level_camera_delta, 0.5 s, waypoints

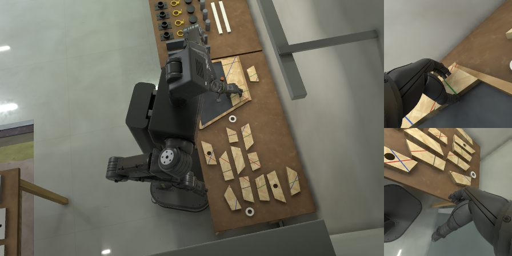R -28 1552 309, -32 95 5, 93 32 -16, 81, tips 13 -10 103, 18 89 104, 3 90 105, -11 90 102, -24 88 86. L 207 1611 848, 25 97 3, -95 25 -18, 46, tips 13 -7 104, 20 -66 105, 5 -66 105, -8 -36 47, -18 -35 43. Base. Camera 1645, -2 93 38, 100 3 0

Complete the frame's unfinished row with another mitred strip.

R500500500500500500500i500500500m500500500r500500500 L503500501500500500515t500507500i500490500m500491500r500501504l500500502 B500500500
